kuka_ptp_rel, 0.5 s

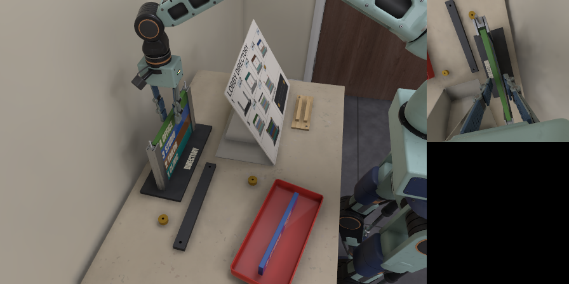R joints 14 59 30 63 -29 64 -74, 671 13 189, 0 0 -100, 100 0 0, 32. Torso joints 438. Base. Camera 309 646 812, 24 -65 -72, -96 -29 -7

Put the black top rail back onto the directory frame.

PTP_REL {A1 0.06, A2 -2.73, A3 0.60, A4 -0.11, A5 1.03, A6 2.73, A7 -0.22}
GRIP(31.9)
